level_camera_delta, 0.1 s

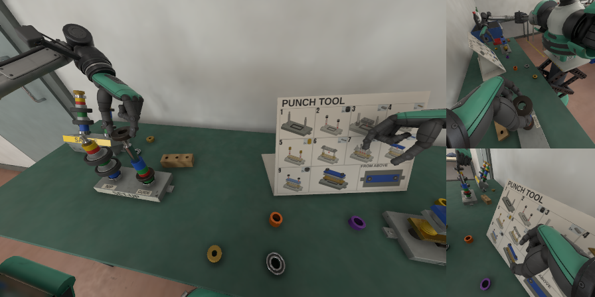R 383 269 267, -43 87 -25, -52 -1 86, 29, tips 15 16 125, 15 77 125, 6 44 74, -10 40 66, -22 39 60. L -259 207 302, -9 87 -49, -98 0 19, 32, tips 14 -14 124, 15 -76 125, 6 -45 63, -10 -43 55, -22 -42 51. Base. Head 13 33. Camera 445, -3 67 74, 100 4 0

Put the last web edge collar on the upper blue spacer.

R547522490500512500499t500500500m500500500r500500500l500500500 L499511492500500500485t501482498i502518497m500500500r500500500l500500500 B500500500
